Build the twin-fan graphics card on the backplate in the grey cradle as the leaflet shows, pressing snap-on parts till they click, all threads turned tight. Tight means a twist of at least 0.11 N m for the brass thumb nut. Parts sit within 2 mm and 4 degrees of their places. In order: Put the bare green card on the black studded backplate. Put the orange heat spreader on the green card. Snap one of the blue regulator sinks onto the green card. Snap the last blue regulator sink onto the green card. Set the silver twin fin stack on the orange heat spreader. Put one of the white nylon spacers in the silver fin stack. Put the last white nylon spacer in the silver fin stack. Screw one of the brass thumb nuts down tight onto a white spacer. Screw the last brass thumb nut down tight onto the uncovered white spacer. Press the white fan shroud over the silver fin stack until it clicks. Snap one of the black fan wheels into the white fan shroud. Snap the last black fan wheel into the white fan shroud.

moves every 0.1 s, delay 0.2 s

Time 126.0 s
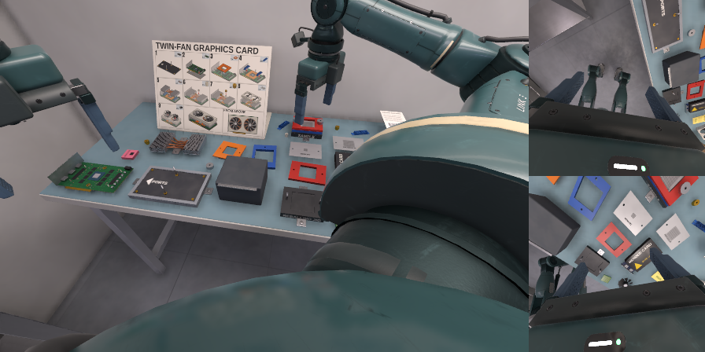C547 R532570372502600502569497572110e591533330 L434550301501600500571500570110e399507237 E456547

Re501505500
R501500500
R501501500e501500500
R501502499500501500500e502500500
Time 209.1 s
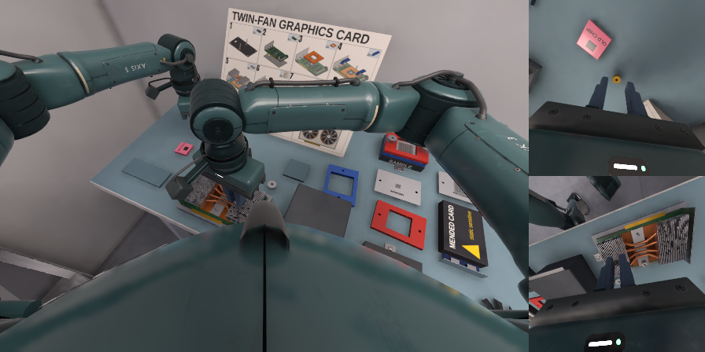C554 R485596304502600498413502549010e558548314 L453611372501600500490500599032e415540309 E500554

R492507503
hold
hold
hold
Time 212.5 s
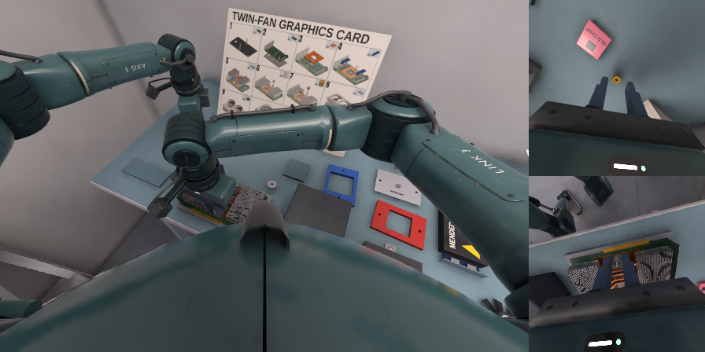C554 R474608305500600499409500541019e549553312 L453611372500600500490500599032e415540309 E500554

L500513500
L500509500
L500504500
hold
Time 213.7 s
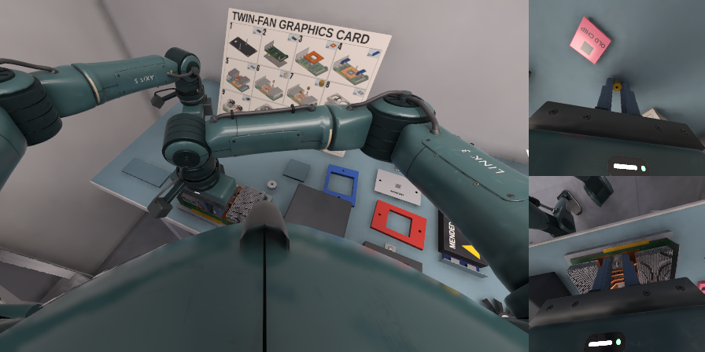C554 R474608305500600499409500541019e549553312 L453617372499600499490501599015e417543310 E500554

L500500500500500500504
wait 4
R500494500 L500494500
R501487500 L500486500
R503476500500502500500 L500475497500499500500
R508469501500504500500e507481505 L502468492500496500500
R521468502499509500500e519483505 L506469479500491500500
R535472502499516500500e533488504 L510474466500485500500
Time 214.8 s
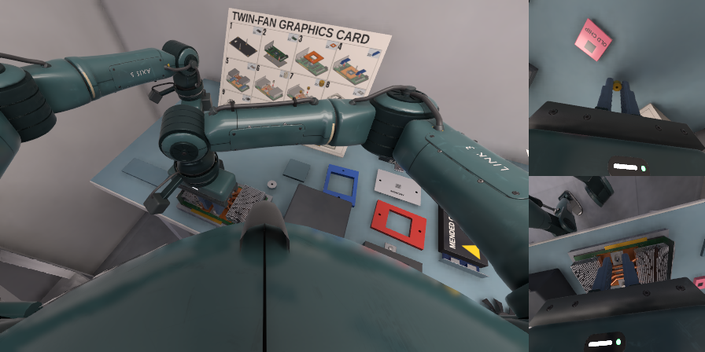C554 R474603305500600499409500542019e549551313 L453612371499600499489501599015e415541309 E500554

R548479503499522500500 L514482452500479500500
R557485505500526500513 L516488443499474499500
R562490506500528500500 L518493438499472499500e479489487
R563493507499529500500 L518495438499471500500
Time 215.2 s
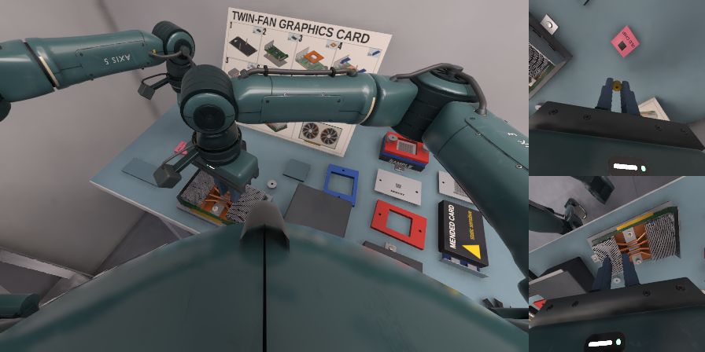C554 R487591306499600499420500560019e561545314 L457601359499600500470500595015e407534306 E500554

R564496509499530500500 L519498436499471500500
R564499510499530500500 L518501437499471499500
R563501511499529500500 L518503438499472499500
R563501512499529499500 L517505442499474500500
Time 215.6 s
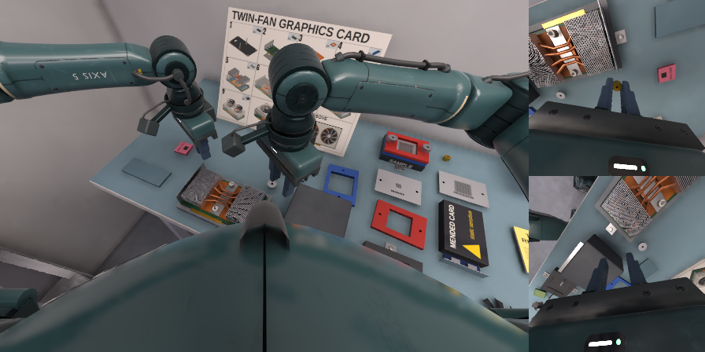C554 R513588309498600499450500587032e588545308 L465598333500600500435500576015e399530301 E500554

R563501514500530499500e550492460 L514508453499479500500
R562501515500530500500 L510510467499485500500
R562502517500530500500 L506508481499491499500
R562503518499529500500 L503505492
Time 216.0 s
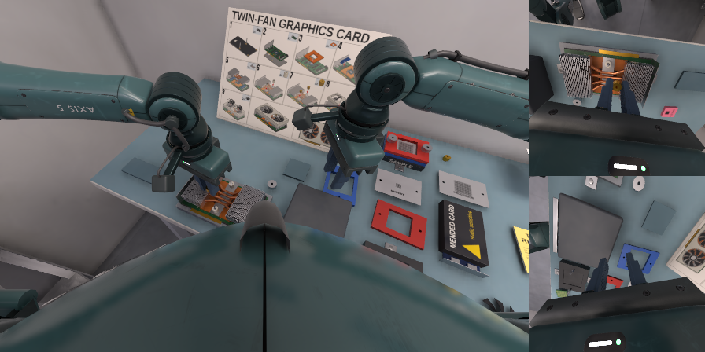C554 R539588313498600499491501600032e611544293 L472600310500600499412500548015e398532300 E500554

R562504519500529500500 L500502498500499500500
R561505519500529500500 L500501500
R560505521500529499500
R560505522500530499500
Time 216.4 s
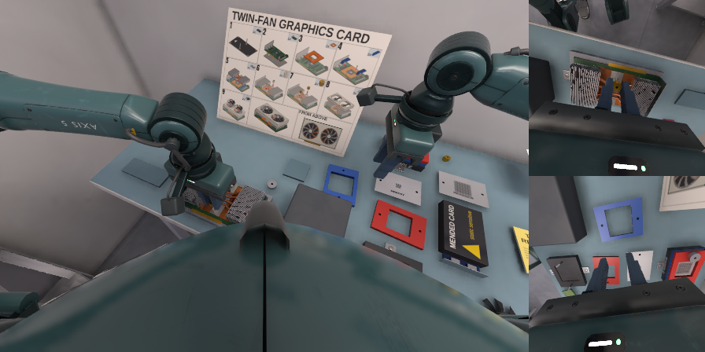C554 R565589321497600500533501594032e625542275 L473602305501600499409501541015e399534301 E500554

R559505524500529500500
R559505524500529500500
R558506525500529500500
R557506527500529500500e499498503
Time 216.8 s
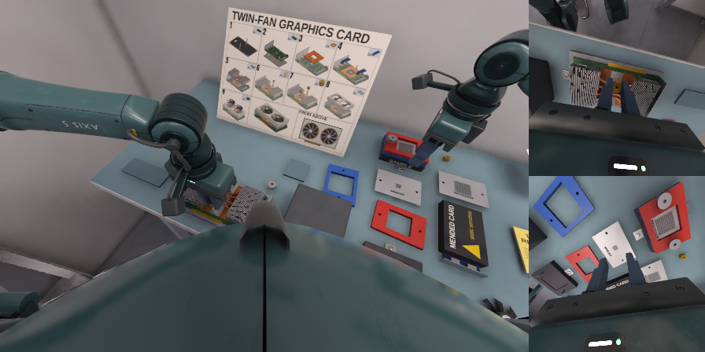C554 R590591330497600501569502572032e630541266 L473602305501600499409501541015e399534301 E500554

R556507528500528500500e496499510
R553510527500527499500e494502514
R545518524500523499500 L500500500
R535524520500518499500
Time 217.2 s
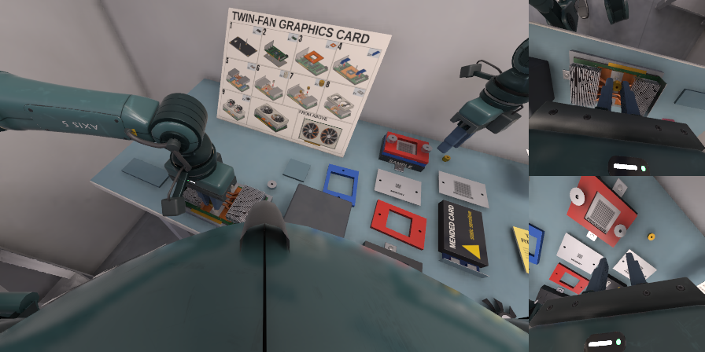C554 R613594340497600501592503538032e630541266 L473602305501600499409501541015e399534301 E500554

R522528513500512500500
R511528507
R502520503501501499500
R499510502
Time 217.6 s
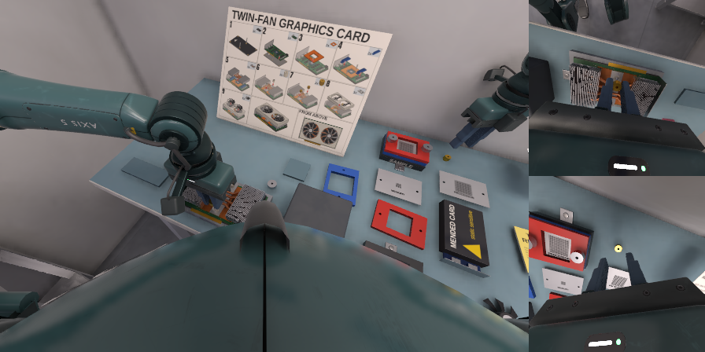C554 R629602348497600501599503511032e627543273 L473602305501600499409501541015e399533301 E500554

hold
R499501500500500500500
hold
R500500500
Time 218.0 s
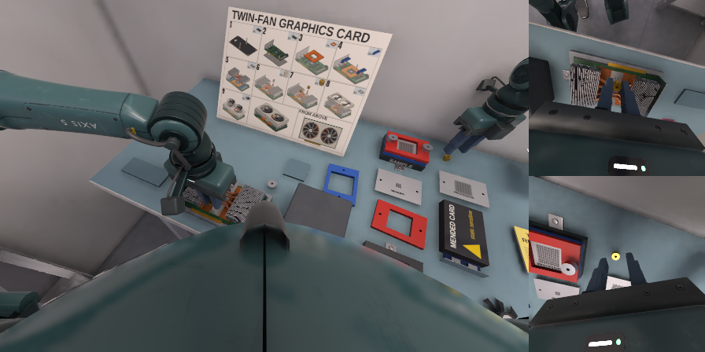C554 R630608349498600502599502510032e626545274 L473602305501600499409501541015e399533301 E500554

hold
L500502500
L500505500
L500506499
L500506500
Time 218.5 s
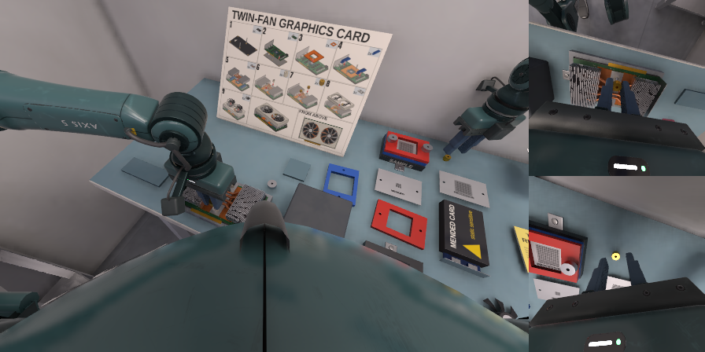C554 R630608349498600502600502510032e626545274 L473602305501600499409501541015e399533301 E500554

L500506500
L500506500
L500505500
L500503500
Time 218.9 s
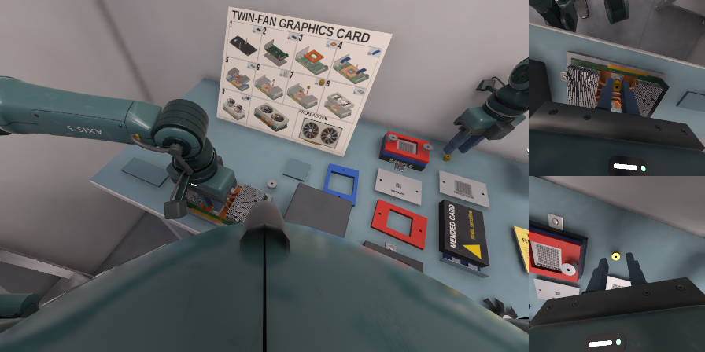C554 R630608349498600502599502510032e626545274 L473605305501600499409501541015e400535301 E500554

hold
hold
L500502500500523500500e501495501
L500501500500545500500
L500501500500557501500
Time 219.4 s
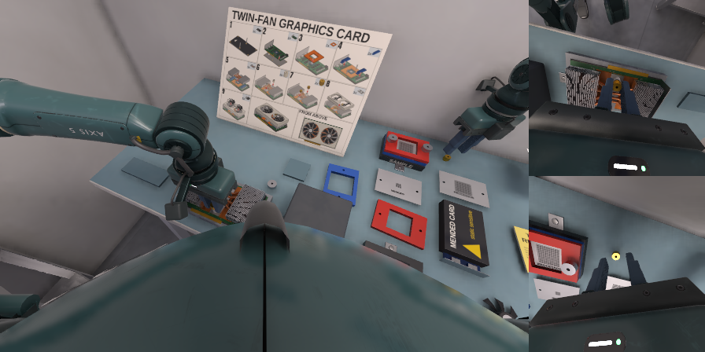C554 R630608349498600502599502510032e626545274 L473605305501600499409501541015e400535301 E500554

L500501500500557500500
L500500500500558500500e502493501
L500500500500558500500
L500500500500558500500
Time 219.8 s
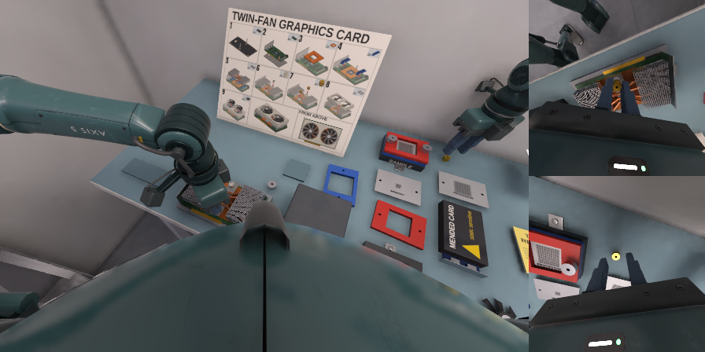C554 R630608349498600502599502510032e626545274 L473606305500600499457501590015e400534302 E500554

L500500500500558500500
L500500500500558500500
L500500500500557500500e502494501
L500500500500557500500
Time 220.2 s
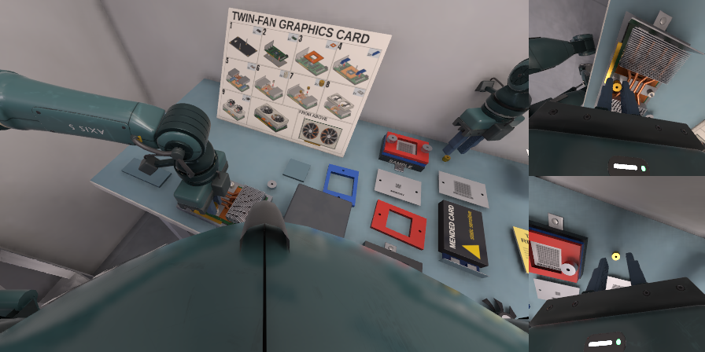C554 R630608349498600502599502510032e626545274 L473606305500600499538501593015e401532302 E500554

L500500500500557500500
L500500501500558500500
L500500500500558500500
L500500500500557499500e500494499
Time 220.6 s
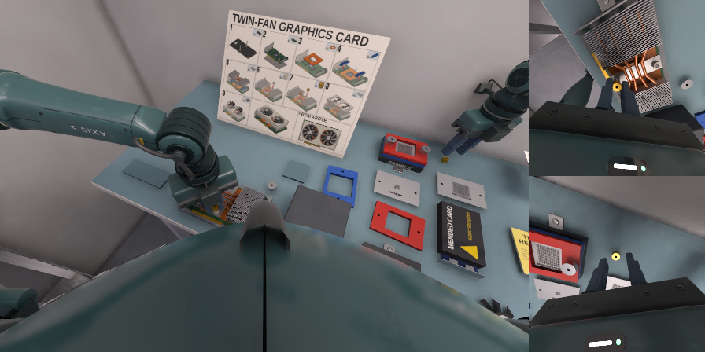C554 R630609349498600502599502510032e626546274 L473607305500600499593500536015e401531302 E500554

L500500500500558500500
L500500500500558500500
L500500500500558500500
L500500500500557500500e502494501
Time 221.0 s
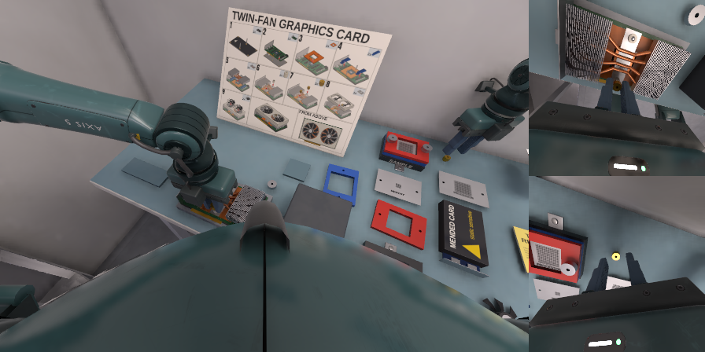C554 R630608349498600502599502510032e626545274 L473605305501600499590499457015e402528302 E500554

L500500500500554500500
L500500500500535500500
hold
hold
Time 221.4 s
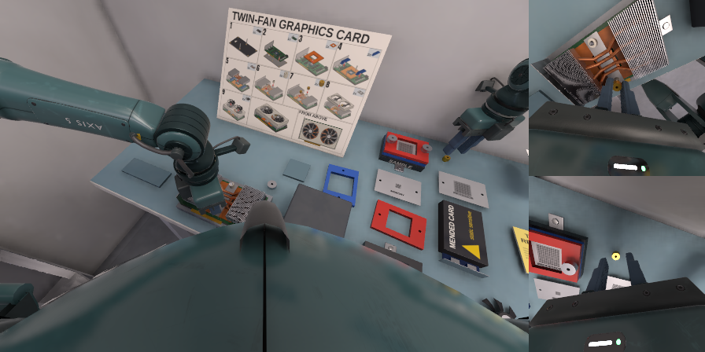C554 R630608349498600502599502510032e626545274 L473606305501600499531499405015e402527303 E500554

L500500500500500500500
L500500500500500500510
L500500500500500500507
hold
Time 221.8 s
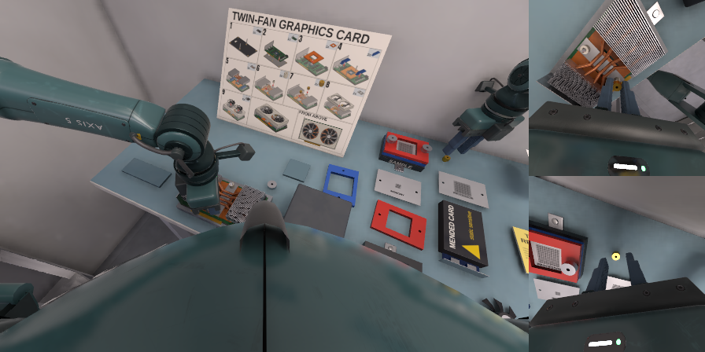C554 R630608349498600502599502510032e626545274 L473606305500600499519499402015e402527303 E500554

hold
L500500500500497500500
L500500500500478500500
L500500500500458500500
